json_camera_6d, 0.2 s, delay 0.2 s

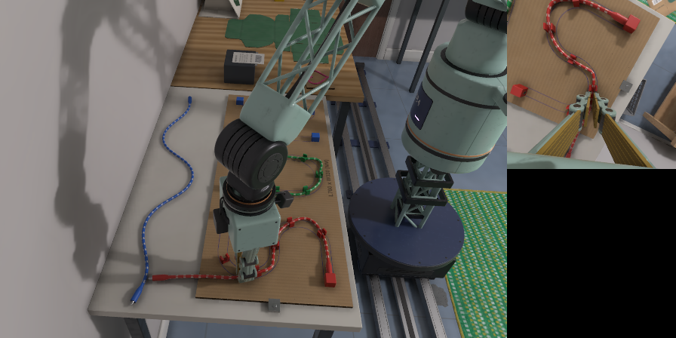R -18 218 829, -4 72 70, 27 68 -68, 6. Camera 757, 4 -72 -70
{"arm": {"position": [-0.018, 0.218, 0.829], "rotation": [0.962, -0.160, 0.223, 0.271, 0.678, -0.683], "gripper": 0.006}}

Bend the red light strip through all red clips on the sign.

{"arm": {"position": [-0.013, 0.219, 0.829], "rotation": [0.945, -0.196, 0.261, 0.324, 0.667, -0.671], "gripper": 0.000}}
